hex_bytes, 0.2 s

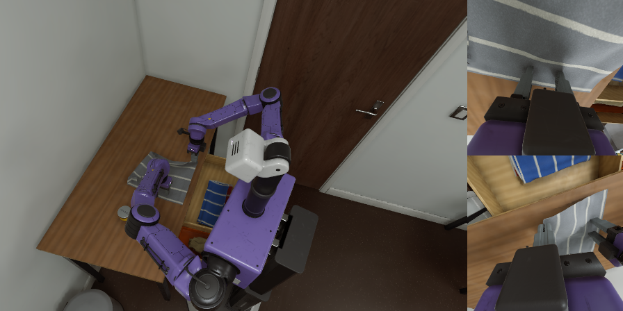R -34 1146 755, -3 99 -16, -31 -16 -94, 2. L -175 1233 614, 0 100 0, 96 0 -28, 46. Base. Camera 1365, 11 82 56, 99 -14 0

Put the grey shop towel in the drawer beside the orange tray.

8117CF7CA7917EE973FD580080080080080080081C800800800
